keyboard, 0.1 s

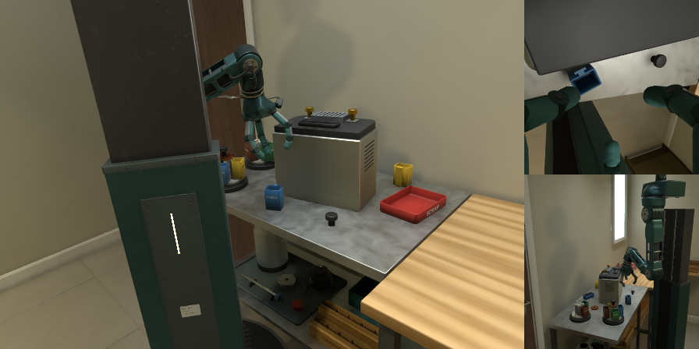R 1 293 939, 25 92 -29, 23 -34 -91, 70, tips 0 -43 152, 38 22 152, -37 21 152. Base. Camera 470, -3 36 93, 100 9 0

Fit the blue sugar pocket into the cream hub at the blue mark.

> d11 f1 s9 q6 l3 x1
